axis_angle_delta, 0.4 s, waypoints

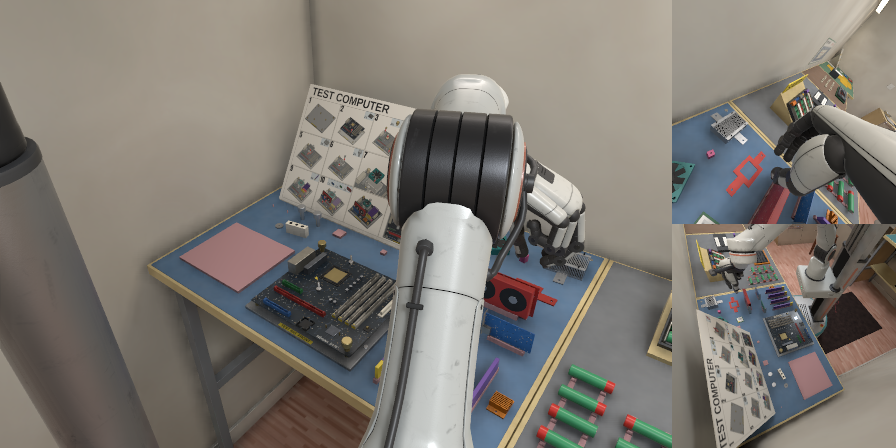R 648 261 120, 1 0 -100, 46 -89 0, 20, tips 21 46 177, 34 87 178, 8 87 178, -14 57 94, -31 55 85. Base. Camera -50 -97 667, 49 67 -56, 79 -61 -4

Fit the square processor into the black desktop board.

position: 0.1 -0.1 0.0; rotation: -0.83 0.36 -0.42 0.1; gripper: 2.4; thumb: 0.0 -0.6 0.1; index: 0.0 0.8 0.3; middle: 0.0 -0.5 -0.4; ring: 0.0 0.0 0.0; little: 0.0 0.0 0.0
